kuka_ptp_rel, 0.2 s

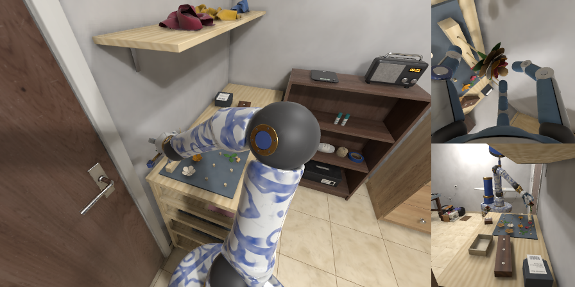R joints -93 -17 -94 131 -128 20 120, 578 -81 1035, 84 -13 -53, 53 -9 85, 74, tips 0 -82 146, 23 13 146, -23 13 146. Torso joints 470. Base. Camera 7 98 1504, 60 -48 -65, -62 -78 0

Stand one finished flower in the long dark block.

PTP_REL {A1 -3.41, A2 -1.16, A3 -2.79, A4 -0.52, A5 0.66, A6 1.15, A7 -1.57}
GRIP(73.8)
